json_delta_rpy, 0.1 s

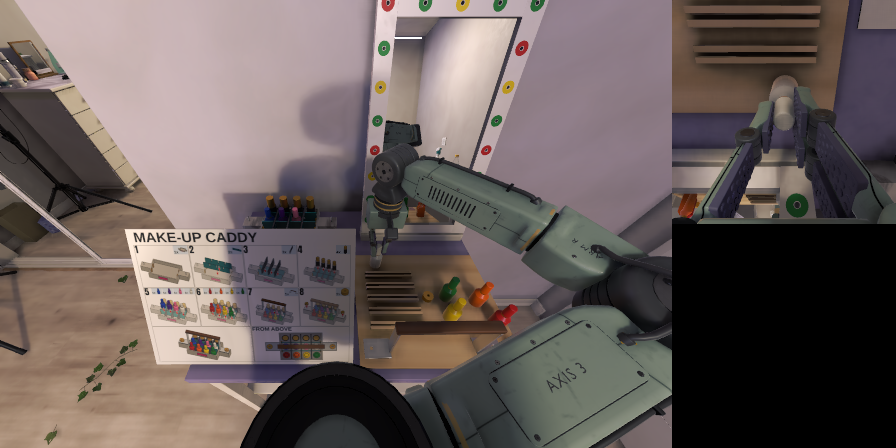R 633 -113 88, 1 0 -100, 0 100 0, 16. Base. Camera 238 0 555, 72 0 -70, 1 -100 0

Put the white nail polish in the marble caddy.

{"arm": {"position": {"x": 0.1, "y": -0.1, "z": 2.8}, "grip": 0.08}}
